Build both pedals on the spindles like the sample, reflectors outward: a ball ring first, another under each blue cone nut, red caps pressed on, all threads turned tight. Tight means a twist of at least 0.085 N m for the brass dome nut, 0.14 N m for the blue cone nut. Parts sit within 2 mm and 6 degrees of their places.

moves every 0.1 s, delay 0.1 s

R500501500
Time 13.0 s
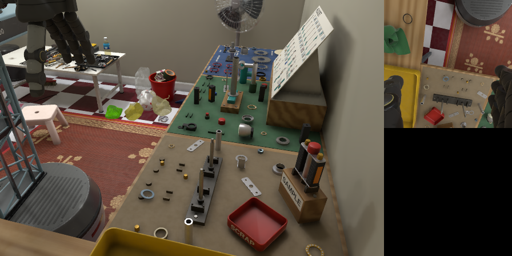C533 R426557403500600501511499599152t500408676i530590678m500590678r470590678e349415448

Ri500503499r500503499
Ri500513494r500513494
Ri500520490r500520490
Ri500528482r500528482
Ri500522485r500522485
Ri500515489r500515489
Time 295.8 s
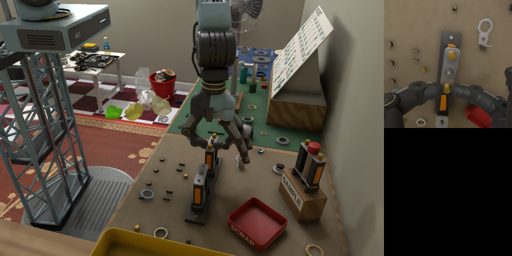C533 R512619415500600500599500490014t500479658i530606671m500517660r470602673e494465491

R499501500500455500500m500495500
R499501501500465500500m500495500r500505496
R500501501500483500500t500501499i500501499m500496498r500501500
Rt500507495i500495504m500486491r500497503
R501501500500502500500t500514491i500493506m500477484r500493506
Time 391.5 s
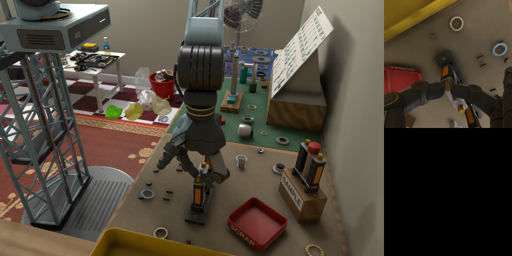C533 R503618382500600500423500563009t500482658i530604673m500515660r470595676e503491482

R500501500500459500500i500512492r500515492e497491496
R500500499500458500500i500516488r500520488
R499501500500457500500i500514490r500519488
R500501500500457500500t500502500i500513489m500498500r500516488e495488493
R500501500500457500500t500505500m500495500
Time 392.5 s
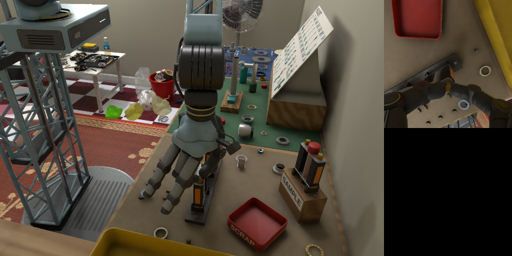C533 R503617382500600500427500432006t500484659i530622659m500513661r470624657e499480475

R500502501500537500500t500504498i500494505m500494497r500492507
R500501501500543500500t500504498i500493506m500493497r500492507e506512510
R500501501500543500500t500505498i500493506m500493497r500492506
R500501501500543500500i500493505r500493505e505511509
R500502501500543500500i500494504m500492496r500493505
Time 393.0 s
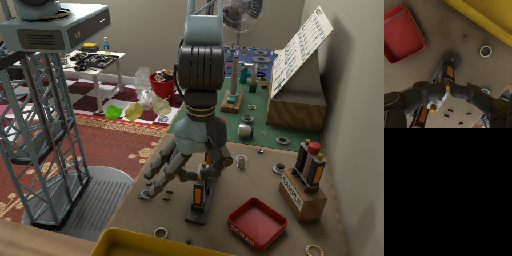C533 R503617382500600500401500485005t500484658i530615665m500513660r470615665e501485478

R500502501500542500500i500495503r500493505e504510508
R500502501500542500500i500494503r500493504
R501501501500542500500i500494503r500497502e503509507
R501501501500542500500i500494503
R501501501500541500500i500493504r500498501e503509507
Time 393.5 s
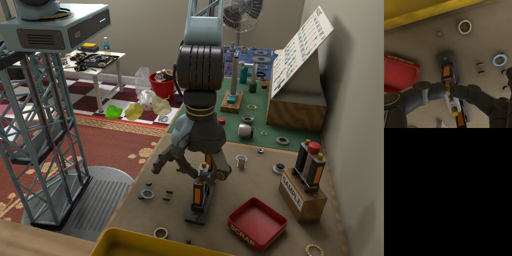C533 R503617382500600500415500553005t500484658i530606671m500513660r470605672e503491482

R501502501500541500500i500493503r500499501
R501502500500542500500e503509506
R501502500500536500500t500504498i500498501m500494498r500499500
R501502500500507500500t500501499i500502499m500498499
R500502500500477500500t500499500i500503499m500501500r500502499e499496500
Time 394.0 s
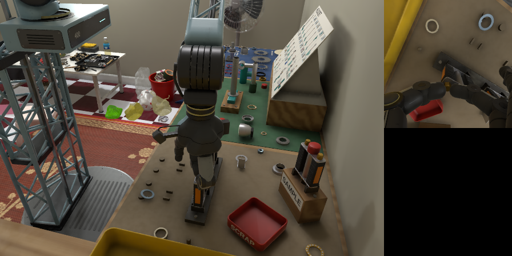C533 R503617382500600500481500598005t500484658i530596675m500513660r470605672e504495484

R500502500500461500500r500505497
R500501500500457500500t500499500m500501500r500506497e497490496
R499501499500457500500t500498500m500502500r500505497
R499501499500458500500t500497500m500503500r500502498e497490495
R500501500500458500500r500499500
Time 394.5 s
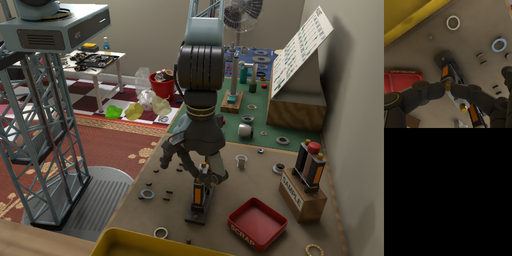C533 R503618382500600500434500575007t500483658i530600674m500514660r470604673e503492482

R500501500500458500500i500508495r500505496e497491496
R499500499500458500500i500516490r500513491
R500501500500458500500i500518489r500514490
R500501500500457500500i500516489r500513490e495487493
R500501499500457500500t500504500i500511491m500497500r500510492
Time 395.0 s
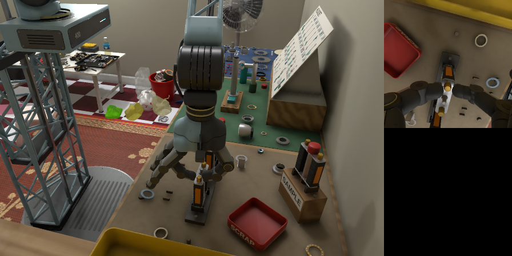C533 R503618382500600500400500499013t500481658i530613666m500517660r470615665e501486479

R500501499500457500500t500505500m500495500e495489493
R500500499500458500500t500505500i500503497
R500500501500470500500t500499500m500495500
R500501500500487500500t500500499m500498499
R500502500500497500500t500502498i500501499m500496497r500497502
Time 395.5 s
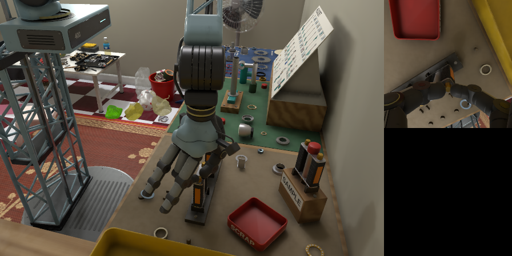C533 R503617382500600500426500433006t500484658i530621661m500513661r470625657e499481475

Rt500504498i500498502m500496497r500493506e501502502
Rt500504498i500495504m500494497r500493506
Rt500505498i500494505r500492506
R500501500500501500500i500493505m500492496r500492506
R499501501500513500500i500493505r500492506
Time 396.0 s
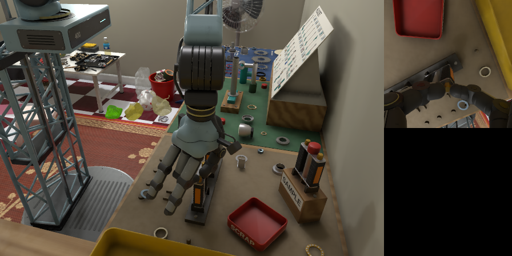C533 R503618382500600500428500431006t500484658i530616664m500513660r470617663e499481475

R499502501500530500500i500494504r500492505
R500502501500541500500t500505497i500494504r500492505e506512510
R500502501500543500500i500495503r500492505
R500502501500543500500i500495503r500492505
R500502501500543500500e505512509
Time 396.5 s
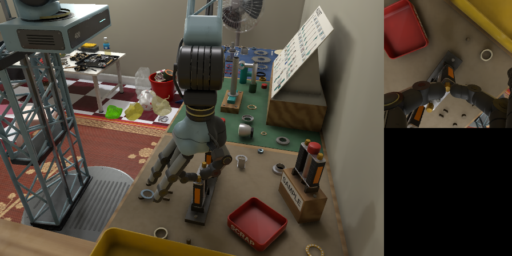C533 R503617382500600500405500469006t500484658i530608670m500513660r470606671e501485478

R501502501500543500500i500496502r500496502
R501501501500542500500
R501501501500542500500e503508507
R500501501500542500500i500497501r500499500
R501501501500541500500e503509506
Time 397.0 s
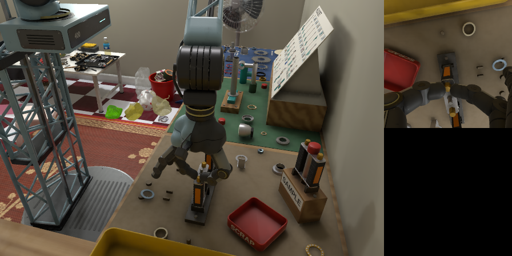C533 R503617382500600500414500552006t500484658i530601674m500513660r470599675e503490481

R501502501500541500500i500496502r500498501
R501501501500542500500i500496502r500497501e503509507
R501501501500542500500
R501501501500526500500t500503499i500499500m500495498r500499500
R501502500500494500500t500501500i500502499m500499500r500502499e500499501
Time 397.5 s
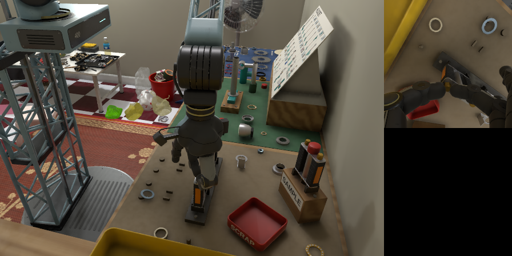C533 R503617382500600500467500594006t500484658i530597676m500513660r470596676e504495484

R500502500500468500500t500499500m500501500
R500502500500458500500e498493497
R499501500500457500500t500498500m500502500
R499501500500458500500t500498500m500502500r500501500
R500500499500458500500t500497500m500503500e497490496
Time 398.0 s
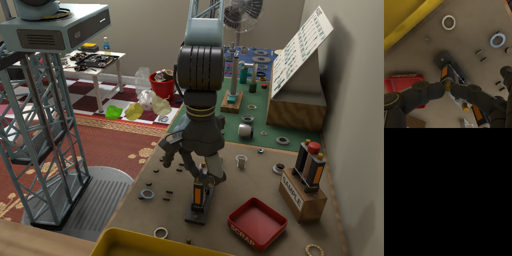C533 R503618382500600500441500581007t500483658i530598675m500514660r470597675e504493483

R500501499500458500500t500499500i500508496m500502500r500508496
R500501500500458500500i500516490r500516490
R499501499500458500500i500519487r500520487e496489494
R499501499500458500500i500515489r500516489
R500501500500457500500t500502500i500513490m500498500r500513490e496489494
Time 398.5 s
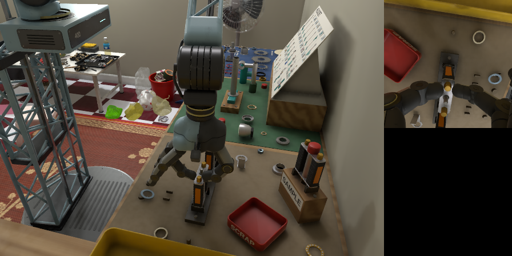C533 R503618382500600500400500508012t500481658i530611667m500516660r470611667e502487479

R501500500500457500500t500506500m500495500
R500501500500457500500i500505496m500495500e495488493
R500501499500461500500m500495500r500502498
R500501500500477500500t500500499m500498499
R499501500500498500500t500501498i500496503m500495497r500496503
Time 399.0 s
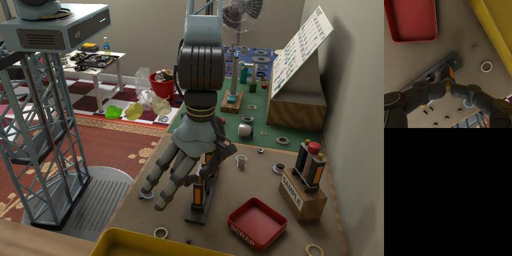C533 R503618382500600500423500436006t500485659i530624657m500514661r470624657e499482475

R500502501500520500500t500502497i500493506r500493506e503506506
R500502501500536500500t500504497i500492506m500494497r500492506
R500501500500543500500i500492506r500492506e505511509
R500501501500544500500t500505498i500492506m500493497r500492506
R500501500500543500500i500492505m500492496r500492505e505512509
